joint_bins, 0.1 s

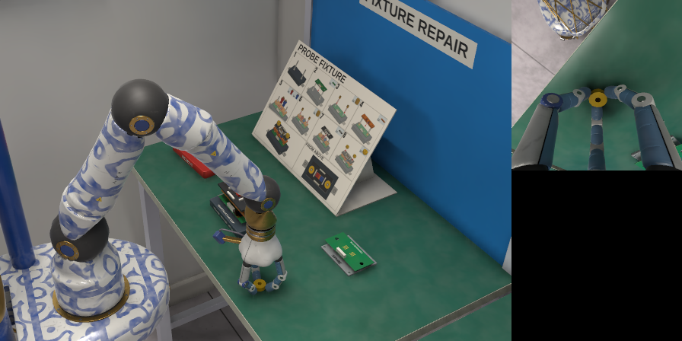R joints 37 21 26 126 -15 36 -24, 407 -85 17, -1 1 -100, 92 39 0, 24, tips 0 -19 147, 19 11 147, -17 10 147. Torso joints 498. Base. Camera -8 -1093 1131, 30 75 -60, 93 -37 0

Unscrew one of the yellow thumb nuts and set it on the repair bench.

128 128 128 128 128 128 128 49 128 127 127 130 129 128 126 128 127 128 128 128 128
